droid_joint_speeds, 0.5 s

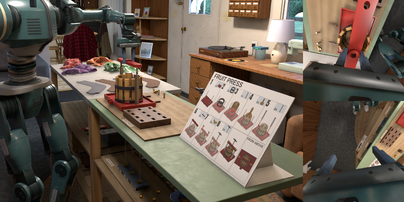R joints -23 135 52 99 -46 99 -138, 382 -249 520, 0 0 -100, 0 100 0, 110. L joints 100 87 -103 125 -91 87 0, 336 368 239, 1 0 -100, -62 -79 0, 36. Torso joints 485. Base. Camera 1194 -1125 519, -42 86 -28, 90 44 1

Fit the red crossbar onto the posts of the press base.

[0.00, 0.00, 0.00, 0.00, 0.00, 0.00, 0.00, 0.00, -0.03, 0.00, -0.02, 0.00, -0.03, -0.04, 0.00, 1.00, 0.000, 0.000, 0.000, 0.000]
